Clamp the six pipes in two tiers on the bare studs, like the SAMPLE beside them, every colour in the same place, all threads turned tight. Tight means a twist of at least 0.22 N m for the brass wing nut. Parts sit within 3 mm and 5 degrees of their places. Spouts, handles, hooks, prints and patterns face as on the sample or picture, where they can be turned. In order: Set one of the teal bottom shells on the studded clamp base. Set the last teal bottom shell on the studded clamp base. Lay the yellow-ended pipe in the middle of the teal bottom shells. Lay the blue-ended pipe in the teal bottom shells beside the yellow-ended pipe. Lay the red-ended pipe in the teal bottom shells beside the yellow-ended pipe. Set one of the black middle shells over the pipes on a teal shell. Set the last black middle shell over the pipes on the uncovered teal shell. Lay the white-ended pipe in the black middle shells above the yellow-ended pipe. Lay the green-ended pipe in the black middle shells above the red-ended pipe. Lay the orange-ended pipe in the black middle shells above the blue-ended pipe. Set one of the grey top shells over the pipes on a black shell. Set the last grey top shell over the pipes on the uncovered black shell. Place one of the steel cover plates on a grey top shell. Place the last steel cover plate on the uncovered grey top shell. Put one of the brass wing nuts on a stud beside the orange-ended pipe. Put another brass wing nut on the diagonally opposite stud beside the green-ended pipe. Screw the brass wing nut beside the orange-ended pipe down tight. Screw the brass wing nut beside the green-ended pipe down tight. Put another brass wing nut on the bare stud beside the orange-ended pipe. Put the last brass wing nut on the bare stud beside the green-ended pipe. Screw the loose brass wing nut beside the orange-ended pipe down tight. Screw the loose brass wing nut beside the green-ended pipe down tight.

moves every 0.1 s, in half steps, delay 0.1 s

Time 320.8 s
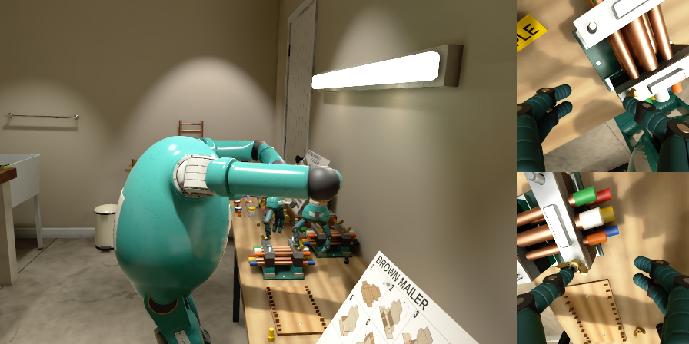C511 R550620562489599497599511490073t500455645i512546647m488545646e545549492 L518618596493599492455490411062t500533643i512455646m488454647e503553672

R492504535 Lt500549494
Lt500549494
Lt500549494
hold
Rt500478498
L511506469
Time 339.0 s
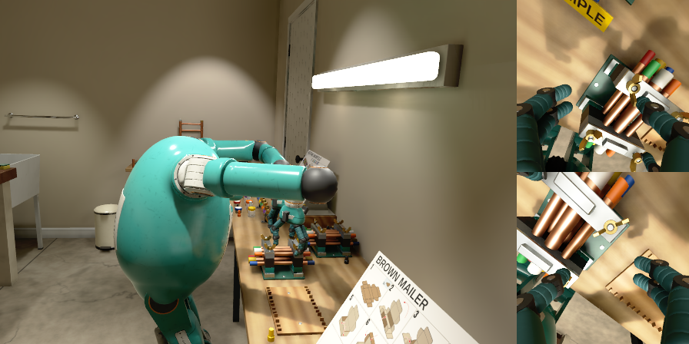C511 R530618554492599507578510438077t500451646i512545647m488545646e540547479 L526618595507599492562489422078t500549645i512455647m488455646e503553671

R457502473t500504500 L499502548t500496500
R444502497 L529502536t500495500
R445502519e518502533 L551500517
R468502538500498500500e524502550 L556500493t500497500e521496475
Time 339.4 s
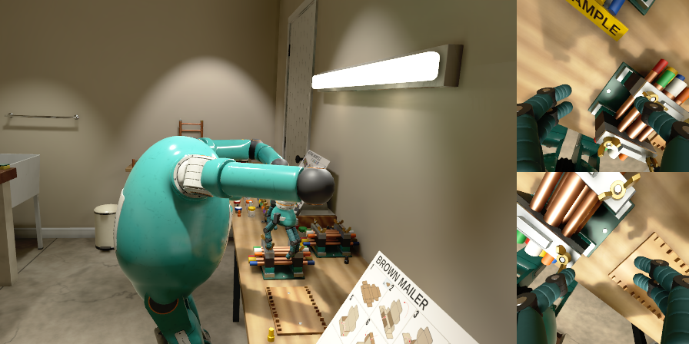C511 R521618550493600507578510438070t500458646i512545647m488545646e538547474 L528618603506599491562489422074t500546645i512455647m488455646e498553678

R493500549t500495500 L548500470
R524498542t500494500 L524498455t500502500
R547500524 L495502454t500505500
R555500497t500496499 L467500467
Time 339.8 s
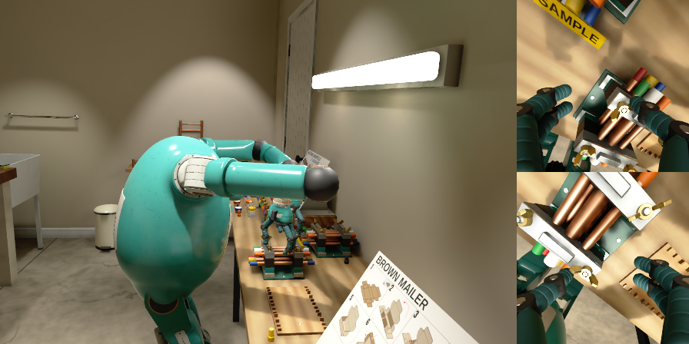C511 R522619559492599506578510439075t500454646i512545647m488545646e542548484 L535618597506599492562490422070t500542645i512455647m488455646e503553671

R550500476 L449500485500500500500t500506500
R528500461t500501500 L445502511
R502500454t500504500 L454502533
R471500464t500505500 L480500546t500499501
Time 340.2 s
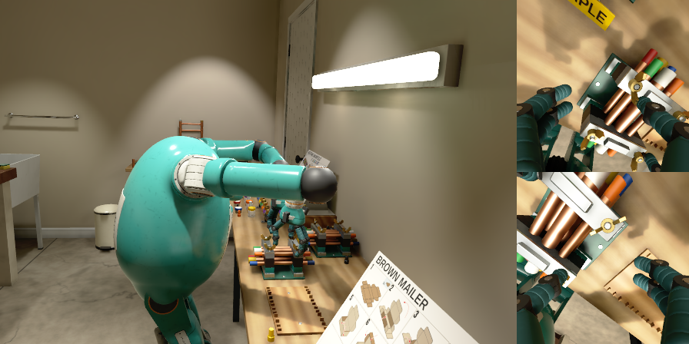C511 R530619553493599507578510438080t500448645i512545647m488545646e540547478 L526618596507599492562489422079t500551645i512455647m488455646e503553671

R450502479t500506500 L509500545t500497501
R443504503 L536502531t500495501
R451502526t500501501 L556502509t500495500
R473500543 L558500486t500496500
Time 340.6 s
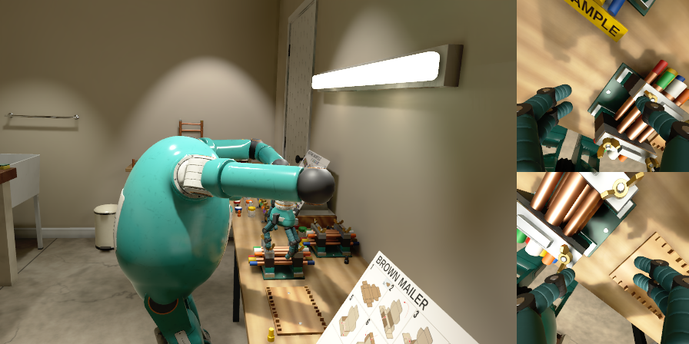C511 R520619551493600507578510438070t500458645i512545647m488545646e538547475 L528618603506599492562490422075t500547646i512455647m488455646e499553678

R503500549t500496501 L545498465
R533500535t500496500 L516500455
R551500517t500496500 L486500456t500503500
R553500491e492488485 L461500472t500504500
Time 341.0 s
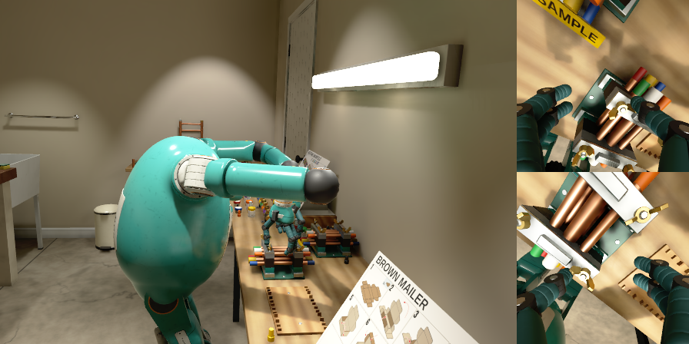C511 R523619559492600506578510439075t500453646i512545647m488545646e542549484 L535618596506599492562490422071t500543646i512455647m488455646e504554671

R545500471 L447500492t500505500
R519500459 L449500518e482490527
R489502455t500503500 L460502538
R464502468 L488502546
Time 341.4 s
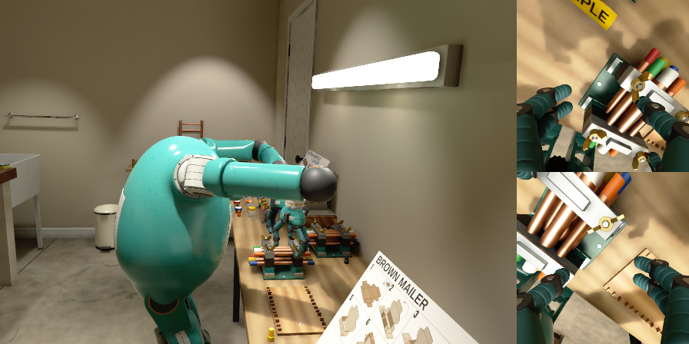C511 R529619553493599507578510438078t500450645i512545647m488545646e539547478 L525618596507599492562489422079t500551646i512455647m488455646e503553672

R445502486t500504500 L518502543t500496499
R445502511 L543500525
R456500533 L558500503t500496499
R482500545t500496500 L555500479t500498500
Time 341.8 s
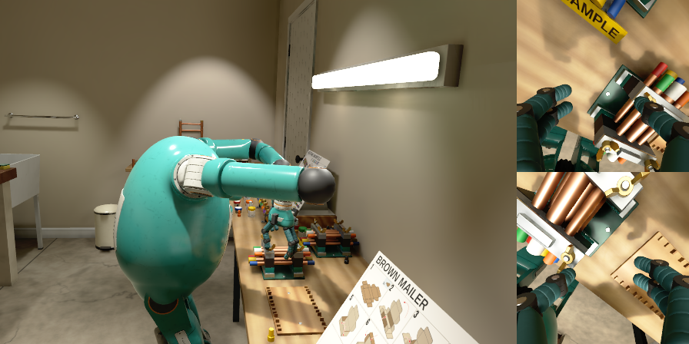C511 R521619551493600507578510438071t500458645i512545647m488545646e538547475 L528619603506599492562490422075t500547645i512455647m488455646e499552678

R513500546t500495500 L538500460
R540500530t500495500 L507500453t500503501
R556500509t500496500 L478500458t500504501
R552500486 L454500478t500504501
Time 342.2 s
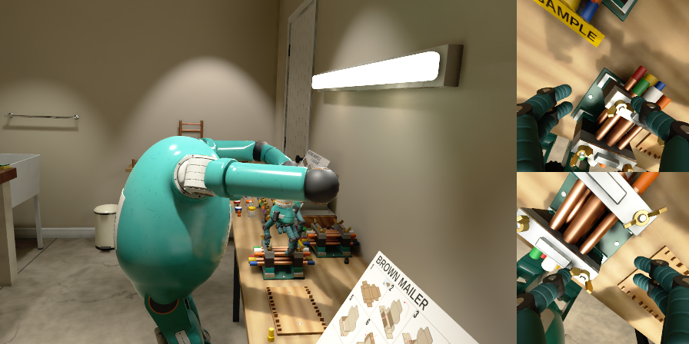C511 R524619559492600506578510439076t500452645i512545647m488545646e542549484 L535619595506599492562490422072t500543645i512455647m488455646e504553670

R539500464 L443500501t500504500
R510500455t500503500 L451500526t500502500
R482502457t500504500 L469500542
R457502473t500505500 L498502546t500497500
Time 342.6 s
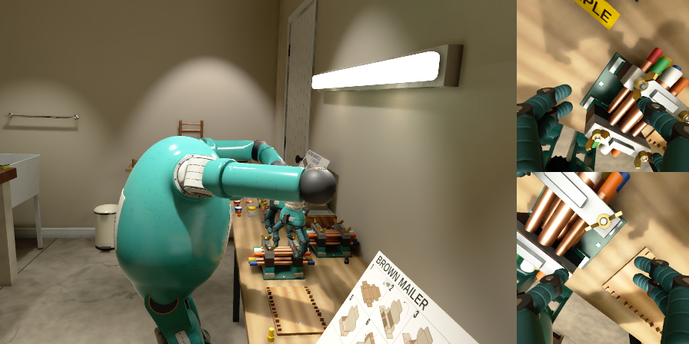C511 R529619552493599507578510438079t500450645i512545647m488545646e539548476 L525619597507599492562489422079t500551645i512455647m488455646e502553673

R443502495e503496503 L528502539t500496500
R447502519 L550500519t500495500
R464500537 L559500496t500496500
R495500547t500496501 L551498472t500498500e528494461
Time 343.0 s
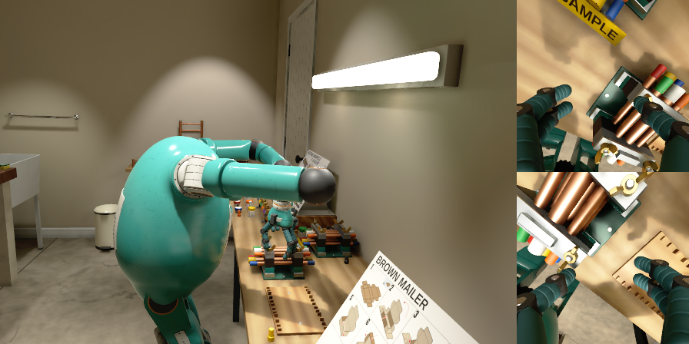C511 R520620551493600507578510438071t500458645i512545647m488545646e539548476 L529619603506599492562490422075t500546645i512455647m488455646e499553678

R524498542t500495501 L528500454t500501500
R546498522 L498500455t500503500
R556500501t500497500 L469502466t500504500
R546500485 L459500485t500505500
